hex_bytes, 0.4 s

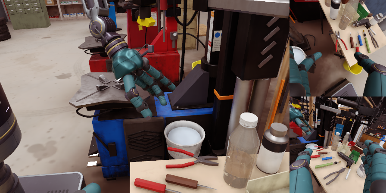R -52 342 195, 73 7 68, 67 -26 -69, 202, tips 0 -119 232, 37 116 235, 0 116 235, -37 116 235. L 13 432 689, 52 74 -43, -38 -25 -89, 132, tips 0 82 232, 37 -165 206, 0 -79 235, -37 -165 206. Camera 603, -3 50 87, 100 6 0

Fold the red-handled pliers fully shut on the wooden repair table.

8008007FF80080080000080080080080080080080080080080080080081D9299E29326E77A756E800800800800800800800800800800800800
